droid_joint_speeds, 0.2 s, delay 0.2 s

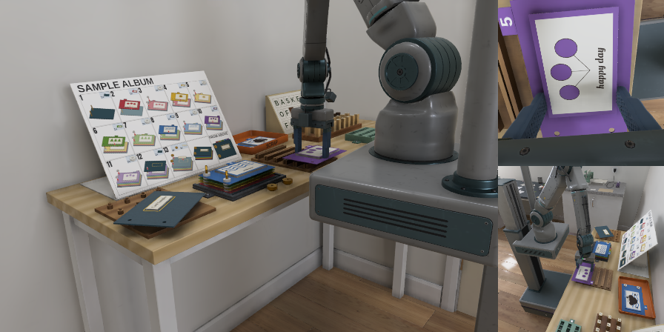R joints 14 31 -15 133 26 19 40, 380 -163 42, 0 1 -100, -100 4 0, 79. Torso joints 510. Base. Camera -169 797 338, 60 -74 -29, -78 -62 -4

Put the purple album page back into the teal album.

[-0.65, -0.24, -0.24, 0.04, -0.12, 0.21, 0.59, 0.37, 0.000, 0.000, 0.000, 0.00]
